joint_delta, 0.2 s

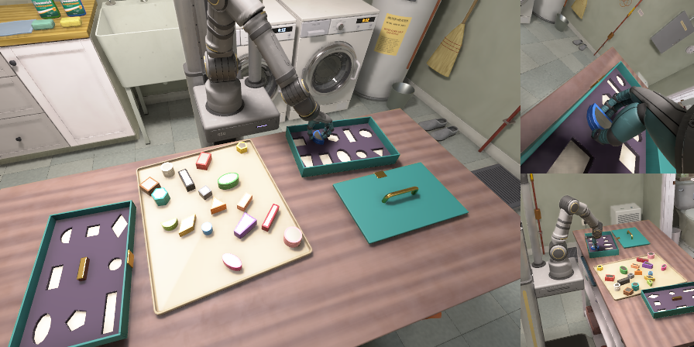R joints 6 14 37 128 53 27 -102, 332 262 892, 2 1 -100, 9 100 1, 31, tips 12 17 104, 20 61 105, 6 61 105. Torso joints 524. Base. Camera 905 -142 1478, -61 21 -76, 31 95 2

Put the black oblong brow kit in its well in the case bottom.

R501492499500498507506502t500499500i500501500m500502500 B500500500
